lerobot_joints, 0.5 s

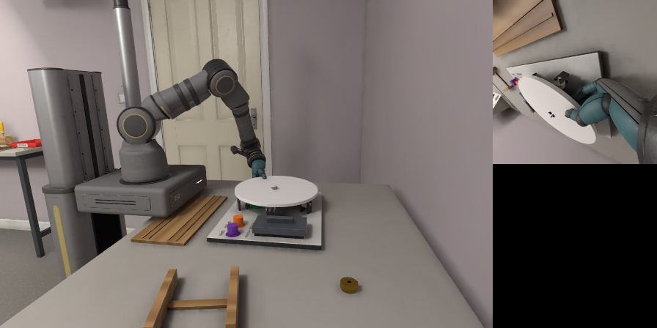R joints -20 57 36 104 -80 96 -20, 390 122 63, 49 -86 16, 5 -15 -99, 3, tips 13 33 103, 19 48 104, 4 48 104. Torso joints 581. Base. Camera 570 -766 319, -25 94 -22, 97 25 -5
{"j1.pos": -19.9, "j2.pos": 57.2, "j3.pos": 36.0, "j4.pos": 104.1, "j5.pos": -79.8, "j6.pos": 95.7, "j7.pos": -19.8, "grip.pos": 3, "thumb_x.pos": 12.7, "thumb_y.pos": 33.0, "thumb_z.pos": 103.1, "index_x.pos": 19.3, "index_y.pos": 48.3, "index_z.pos": 104.2, "middle_x.pos": 3.9, "middle_y.pos": 48.2, "middle_z.pos": 103.7, "t1.pos": 581.3, "forward.pos": 0.0, "left.pos": 0.0, "turn_left.pos": 0.0}

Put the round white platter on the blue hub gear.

{"j1.pos": -10.1, "j2.pos": 50.6, "j3.pos": 42.7, "j4.pos": 109.0, "j5.pos": -75.5, "j6.pos": 83.5, "j7.pos": -24.2, "grip.pos": 0, "thumb_x.pos": 15.6, "thumb_y.pos": 61.4, "thumb_z.pos": 86.4, "index_x.pos": 17.4, "index_y.pos": 38.8, "index_z.pos": 100.5, "middle_x.pos": 4.1, "middle_y.pos": 38.1, "middle_z.pos": 99.5, "t1.pos": 581.3, "forward.pos": 0.1, "left.pos": 0.0, "turn_left.pos": 0.0}
